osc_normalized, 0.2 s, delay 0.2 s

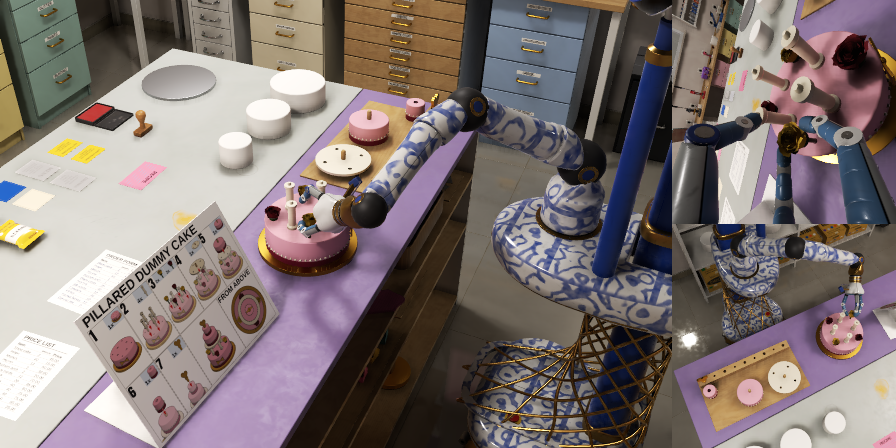R 581 379 150, 77 -34 -54, -49 22 -84, 44, tips 0 -37 147, 24 14 148, -22 12 147. Base. Camera -163 1659 1245, 37 -71 -60, -88 -47 0

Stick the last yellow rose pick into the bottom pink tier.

[-0.003, -0.001, -0.005, 0.000, 0.000, 0.000, 0.60, 0.000, 0.000, 0.000, 0.000, 0.000, 0.000, 0.000, 0.000, 0.000, 0.000, 0.000, 0.000]
